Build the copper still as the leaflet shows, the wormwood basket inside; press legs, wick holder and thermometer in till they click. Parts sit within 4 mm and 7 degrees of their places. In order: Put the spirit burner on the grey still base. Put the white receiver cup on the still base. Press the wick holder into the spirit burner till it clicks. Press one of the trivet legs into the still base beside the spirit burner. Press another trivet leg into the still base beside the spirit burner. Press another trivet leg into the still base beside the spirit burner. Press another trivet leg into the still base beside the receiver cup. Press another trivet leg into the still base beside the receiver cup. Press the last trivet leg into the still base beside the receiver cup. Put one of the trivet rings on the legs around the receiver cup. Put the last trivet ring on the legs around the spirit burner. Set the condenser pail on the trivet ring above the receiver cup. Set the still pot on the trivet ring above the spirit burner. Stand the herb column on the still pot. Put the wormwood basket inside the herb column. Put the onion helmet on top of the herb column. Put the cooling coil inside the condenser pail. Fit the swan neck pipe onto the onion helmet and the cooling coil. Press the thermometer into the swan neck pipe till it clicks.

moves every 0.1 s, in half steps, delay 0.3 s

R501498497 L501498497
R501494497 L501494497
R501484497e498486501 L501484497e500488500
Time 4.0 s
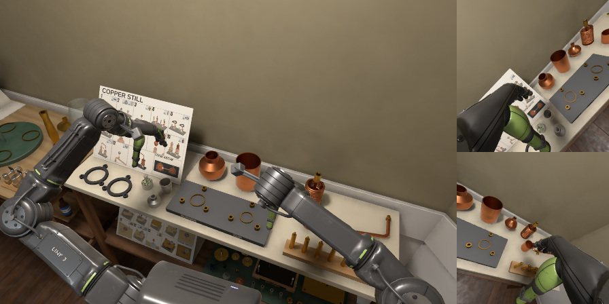C542 R539663376500600500559500581096t515488623i521606624m504606625r487607622l472604602e579631303 L443659426500600499442500419096t515512623i521394624m504394625r487393622l472396602e385649360

R501472497e499470503 L501470497e498474501
R501458497e499458503 L502456499e498462501
R502450499e496454501 L502448499e502454499
R502448499e494454502 L501446497e504452499
R501450497e496456501 L501450497e502454499
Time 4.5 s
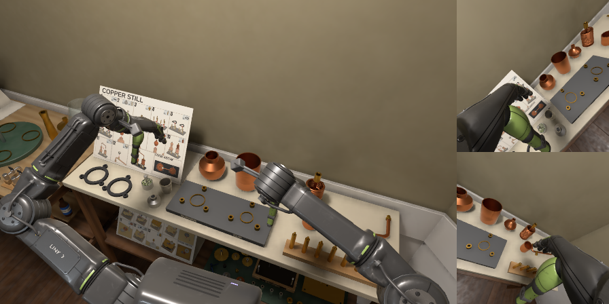C542 R539657375500600500559501581096t515488623i521606624m504606625r487607622l472604602e579626303 L443653426500600499442500419096t515512623i521394624m504394625r487393622l472396602e385643360

R501454496e498458501 L501454497e500458500
R501458497e498458501 L501456497e500462500
R501458497e498460501 L501456497e500462500
R501462497e499462503 L501460497e498464501
R501460497e499460503 L501460497e498464501
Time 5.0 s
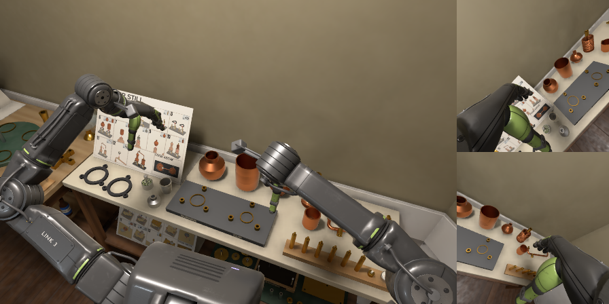C542 R539644376500600500559501581096t515488623i521606624m504606625r487607622l472604602e578614303 L443640426500600499442500419096t515512623i521394624m504394625r487393622l472396602e386631359

R501458497e499458503 L501458497e498462501
R501454497e497456503 L501454497e500458500
R501456496e499458503 L501456497e498460501
R499464496e501460502 L501462496e497466503
R499476498e501468504 L501474496e495478504
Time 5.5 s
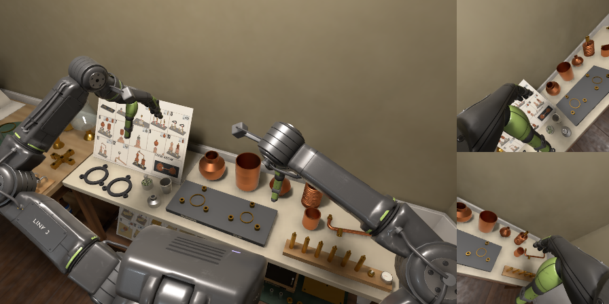C542 R539633376500600500559501581096t515488623i521606624m504606625r487607622l472604602e578603303 L443629426500600499442500419096t515512623i521394624m504394625r487393622l472396602e386620359

R501490497
hold
R501498496
hold
hold
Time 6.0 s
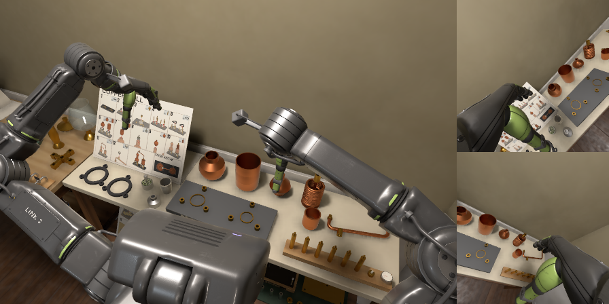C542 R539629376500600499559501581096t515488623i521606624m504606625r487607622l472604602e579596303 L443624426500600499442500419096t515512623i521394624m504394625r487393622l472396602e385615360

hold
B500505499
B500514496
B500524494
B500532492
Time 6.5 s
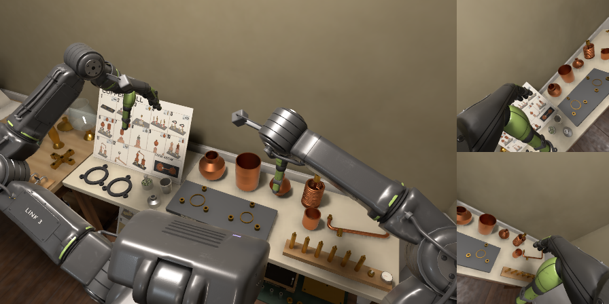C542 R539628376499600500559501581096t515488623i521606624m504606625r487607622l472604602e578596304 L443624426500600499442500419096t515512623i521394624m504394625r487393622l472396602e384614360

B500539490
B499545488
B499550487
B500553486
B500554486
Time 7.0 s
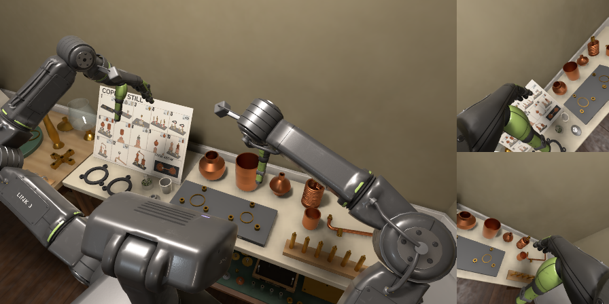C542 R527628385499600500562501579096t515488623i521606624m504606625r487607622l472604602e564596311 L433624438500600499439500421096t515512623i521394624m504394625r487393622l472396602e372615374

B500554486
B500552487
B500549487
B500544489
B500537490
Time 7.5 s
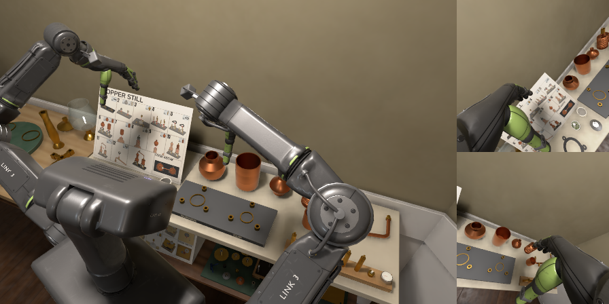C542 R510628398500600500565501576096t515488623i521606624m504606625r487607622l472604602e547596322 L419624456500600499435500424096t515512623i521394624m504394625r487393622l472396602e358614392

B500530492
B500521494
B500512497
hold
hold
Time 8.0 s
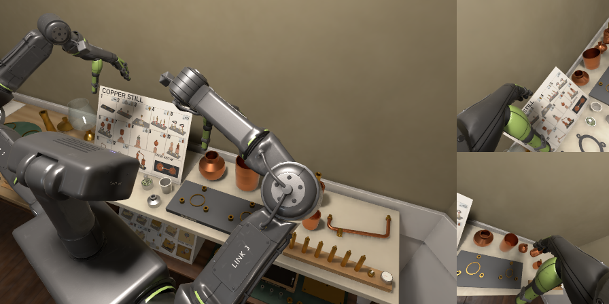C542 R498628410500600499568501573096t515488623i521606624m504606625r487607622l472604602e531596332 L409624471500600499432500426096t515512623i521394624m504394625r487393622l472396602e344614411

hold
hold
hold
hold
hold
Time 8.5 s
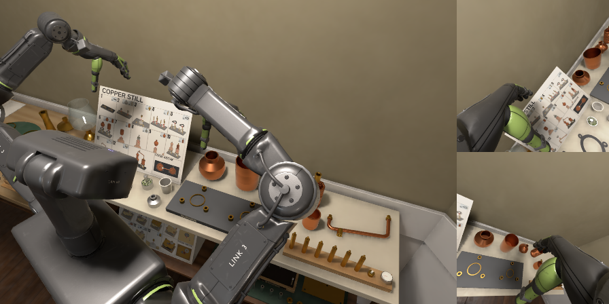C542 R498628410499600500568501573096t515488623i521606624m504606625r487607622l472604602e529596333 L409624471500600499432500427096t515512623i521394624m504394625r487393622l472396602e343614413

L502496495
hold
hold
E495499
E474494
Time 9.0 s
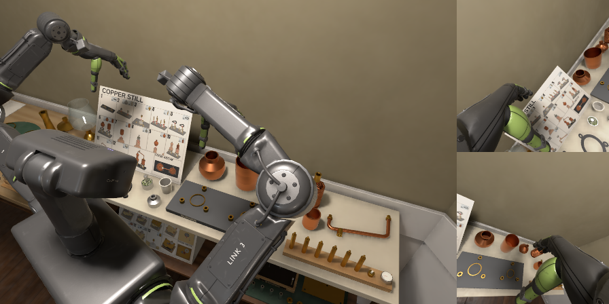C542 R497628411500600500568501573096t515488623i521606624m504606625r487607622l472604602e528596334 L409624472500600499432500426096t515512623i521394624m504394625r487393622l472396602e343614413

E448487
E430483
E434484
hold
hold
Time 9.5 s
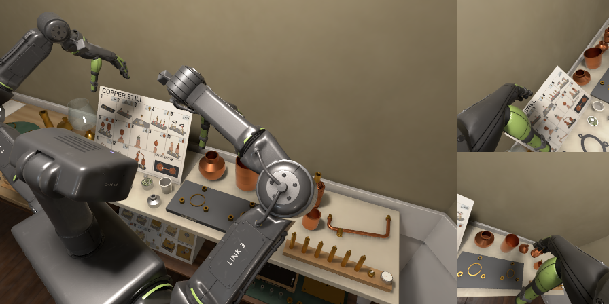C542 R497628411500600500568501573096t515488623i521606624m504606625r487607622l472604602e528596334 L409624472500600499432500426096t515512623i521394624m504394625r487393622l472396602e343614413

hold
hold
hold
hold
hold
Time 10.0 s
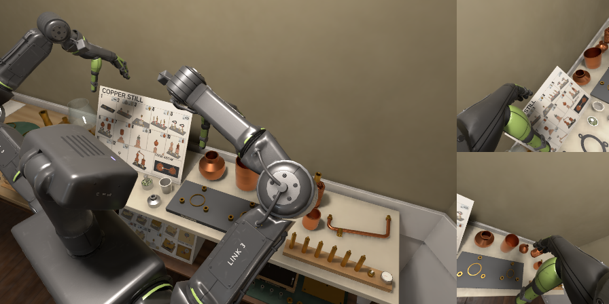C542 R497628411500600500568501573096t515488623i521606624m504606625r487607622l472604602e528596334 L409624472500600499432500426096t515512623i521394624m504394625r487393622l472396602e343614413

hold
Lr500504501
Li501500500m501500500r500524499l501512505
Li502500500m502500500r501557481l505543504
Li502500500r502558455l507562480
Lr502536452l505548456
Ll502520459
Lr501501490l500501478
Ll501500495
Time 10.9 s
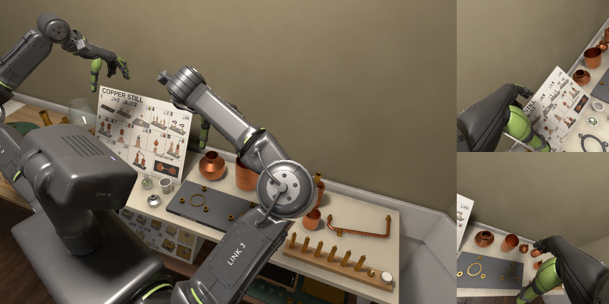C542 R497628411500600500568501573096t515488623i521606624m504606625r487607622l472604602e528596334 L409624472500600499432500426096t515512623i523395624m506394625r489451601l476442604e343614413

Lr500499495l501499496
Rr500497501
Ri501500500m501500500r500476499l501488505
Ri502500500m502500500r501442481l504457504 Lr500500499
Ri502500500r502441455l507438480
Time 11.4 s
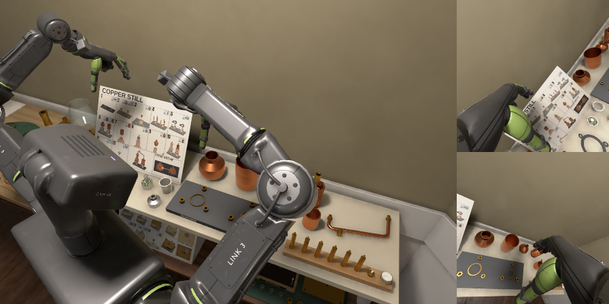C542 R497628411500600500568501573096t515488623i521606624m504606625r487607622l472604602e528596334 L409624472500600499432500426096t515512623i523394624m506394625r490460568l479461561e343614413

Rr502465451l505452456
Rr501491469l502480458
Rl501498479
hold
R503500494t500508501i500489501m500492500r501500496l501501496 L502498496500498500500t500492501i500511501m500508500
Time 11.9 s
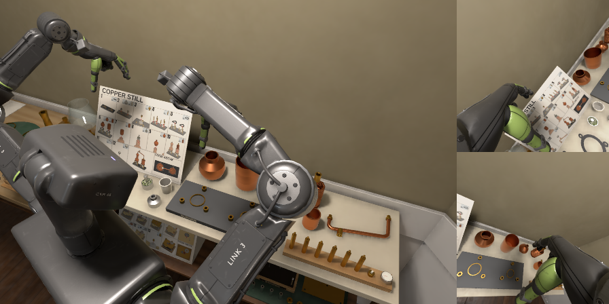C542 R497628411500600500568501573096t515488623i523605624m506606625r489540580l478540584e528596334 L409624472500600499432500426096t515512623i523394624m506394625r490460566l479461559e343614413

R513504491t500512501i500485501m500488500l500501497 L505504490500494500500t500488501i500515501m500512500
R530510483t500514501i501487500m500488500 L509512483501488501500t500486501i501513500m500512500
R555520471t500512500i501489500m500488500 L515522472501480504500t500488500i501511500m500512500
R575530463t500513500i500488500m500488500 L523532463501470504500t500487500i500512500m500512500
R589534458t500513500i500488500m500488500 L529538457500464506500t500487500i500512500m500512500
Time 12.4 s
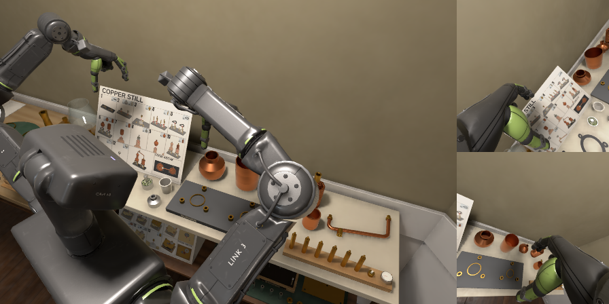C542 R498629410500600500568501573086t515495624i523595626m506599625r490540567l479539560e529597333 L409625471500600499434499425086t515505624i523405626m506401625r490460566l479461559e342614413

R592536455t500512500i500488500m501488500 L530540456500464506500t500488500i500512500m500512500
R594538454t500510500i500488500m501488500 L529542457501462507500t500490500i500505500m500512500
R592538455t500509500i500495500m500488500 L526542457503462506500t500492500i500505500m501505500
R592536455t500508500i500496500m500495500 L527544456501462504500t500498500i500503500m501505500
R592536455t500503500m500496500 L529544457500462506500t500501500i500501500m500501500
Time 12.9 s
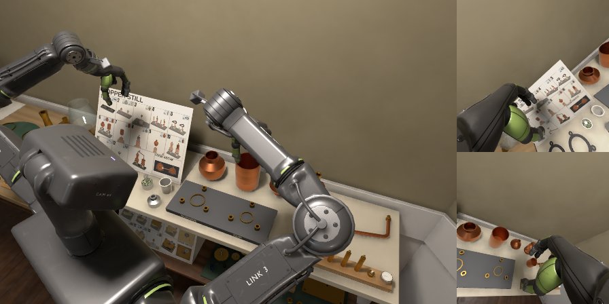C542 R518637401499600500568501573048t515515624i524576625m506580625r490540567l479539560e543605320 L415634463496600499456497410048t515485624i524424625m506420625r490460566l479461559e342611409

R592538455 L527544459500462506500t501491498i499505499m500507498r500500498l500500499
R594538457t501507498i499495499m500494498r500501498l500500499e521538431 L527546459501462504500t500498500i500502500m500502500r500500499l500501500
R594538457501500499500t500501500i500499500m500499500r499500500l501500500 L526548460501462504500t501490498i500506499m500505499r500500498l500500499e560460518
R592536455i500501500 L524548464500462506500t499503501i500498501m500498501r500500501l500500501e564478539
R592536455r500500501 L523550465500462506500e568486546
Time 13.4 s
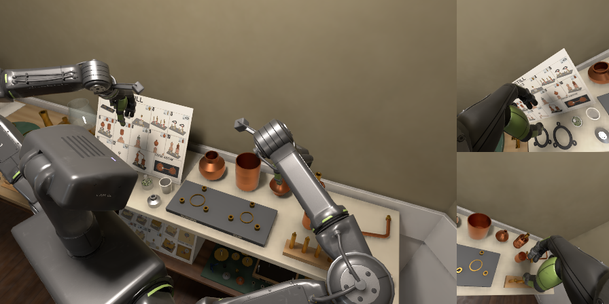C542 R543648389499600500568501573029t515524624i524568626m507568625r490540567l479539560e554617302 L422646452490600498491497400033t515478624i524429625m506429625r490460566l479461559e351596405

R592538458i500501500m500501500 L521552467500462506500e572492548
R591538457 L520554471501462504500t500502500i500499500e574500551
R591540457 L518558470501464504500e574508554
R588546457 L518564470500470503500e573520555
R585552459 L517570471499478501500e567534558
